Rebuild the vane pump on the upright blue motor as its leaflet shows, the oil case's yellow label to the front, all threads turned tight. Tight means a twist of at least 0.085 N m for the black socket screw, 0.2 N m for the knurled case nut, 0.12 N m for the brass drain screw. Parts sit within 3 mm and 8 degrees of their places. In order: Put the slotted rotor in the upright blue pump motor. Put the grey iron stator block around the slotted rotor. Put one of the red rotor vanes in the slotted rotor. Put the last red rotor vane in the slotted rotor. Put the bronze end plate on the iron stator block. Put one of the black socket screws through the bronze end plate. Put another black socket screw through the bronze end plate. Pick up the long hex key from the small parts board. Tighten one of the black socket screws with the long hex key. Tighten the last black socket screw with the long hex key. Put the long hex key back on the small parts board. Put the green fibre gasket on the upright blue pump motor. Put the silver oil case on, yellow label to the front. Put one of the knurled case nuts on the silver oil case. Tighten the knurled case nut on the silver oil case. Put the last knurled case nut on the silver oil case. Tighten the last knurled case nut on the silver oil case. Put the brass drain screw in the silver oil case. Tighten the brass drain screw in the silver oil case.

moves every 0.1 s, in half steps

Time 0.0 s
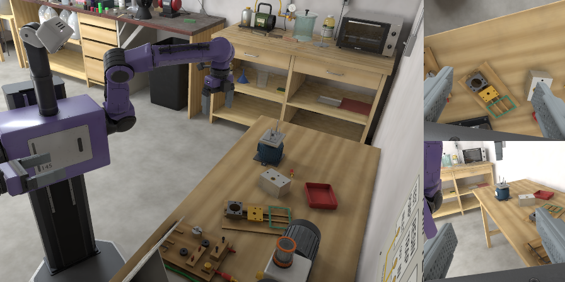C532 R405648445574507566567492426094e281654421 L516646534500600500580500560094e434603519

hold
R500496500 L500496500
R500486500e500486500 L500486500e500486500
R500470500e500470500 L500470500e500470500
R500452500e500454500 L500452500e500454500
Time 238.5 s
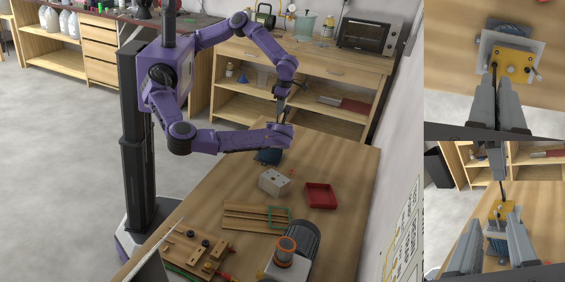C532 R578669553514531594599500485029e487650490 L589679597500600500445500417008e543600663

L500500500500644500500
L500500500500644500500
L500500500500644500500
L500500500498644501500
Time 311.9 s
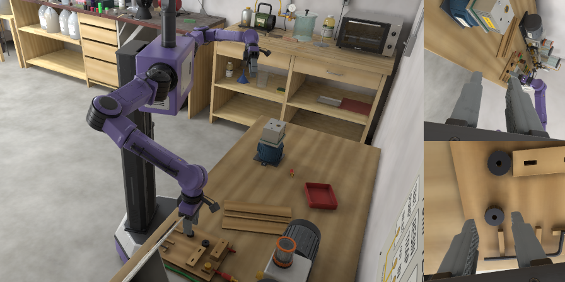C532 R497723463500600500461500408040e427631490 L563654647505557418505418443030e499636747

hold
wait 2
R499510498500502500496
R499520498
R499534498
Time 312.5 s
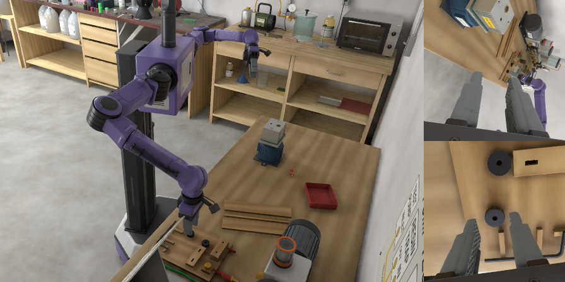C532 R497725463499600500460500408036e428631489 L563654647505557418505418443030e499636747

R500540497499500498500
R499538498
R500528500
R500514500
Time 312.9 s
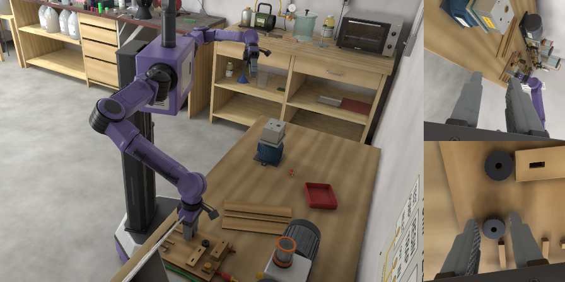C532 R497731462500600500460500408036e430633488 L564654647505557418505418443030e499636747

R500506500
hold
hold
R500500500500500500464
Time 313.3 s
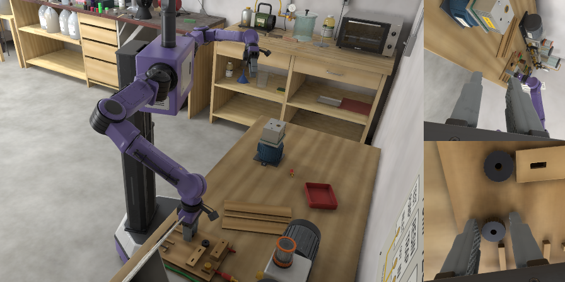C532 R497732462500600500460500408036e430633488 L563654647505557418505418443030e499636747

hold
hold
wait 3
R500482500
R501462502
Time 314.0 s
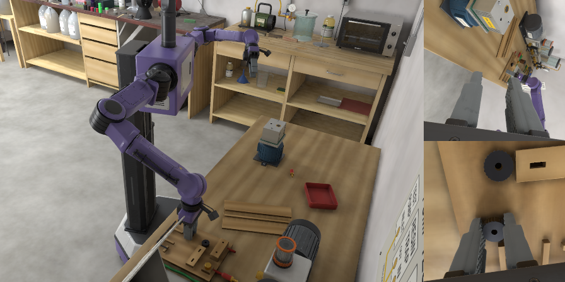C532 R497731462500600500460500408024e430633488 L564654647505557418505418443030e499636747

R508444509500494500500
R514438522500486500500
R531444547500470500500
R547452568501454502500e512490495
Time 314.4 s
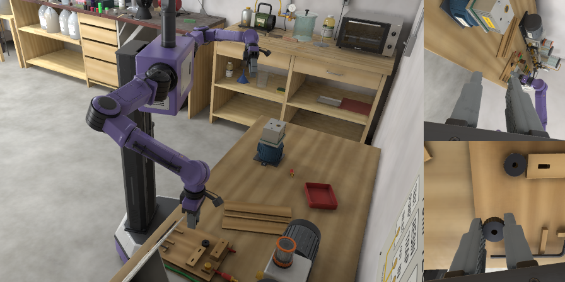C532 R500721467501600499470500405024e427631490 L563654647505557418505418443030e499636747

R562460586501440502500e527492488
R568462597501434502500
R571462603500432500500
R571460603500430500500
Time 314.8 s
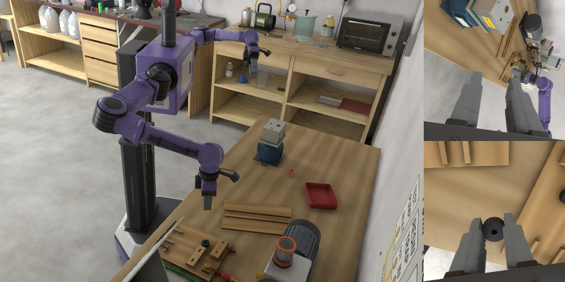C532 R510715481500600500504500400024e432631487 L564654647505557418505418443030e499636747

R571460603502430499500
R572460601502430499500
R571460603503432500500
R572460601500432500500
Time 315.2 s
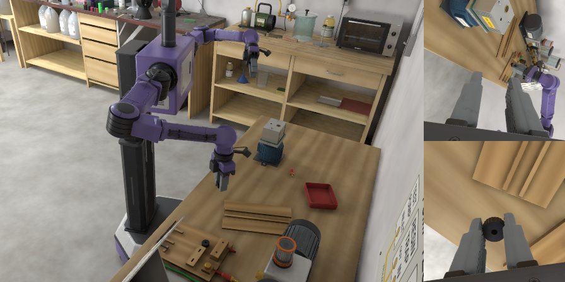C532 R523708499500600500545500411024e442633484 L563654647505557418505418443030e499636747

R572460601500432500500
R571460603500430500500
R571460603500430500500e605522501
R571460603500430500500
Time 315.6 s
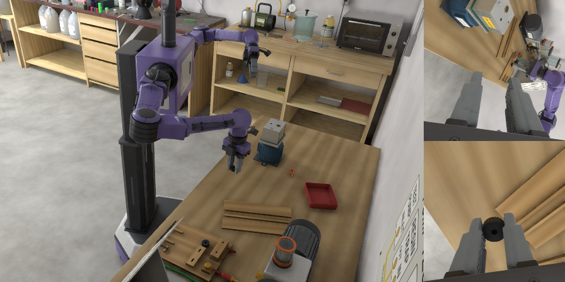C532 R537700519500600500581500441024e459636482 L563654647505557418505418443030e499636747

R571462603502432499500
R572460601502432499500
R571460603500432500500
R572460601500430500500
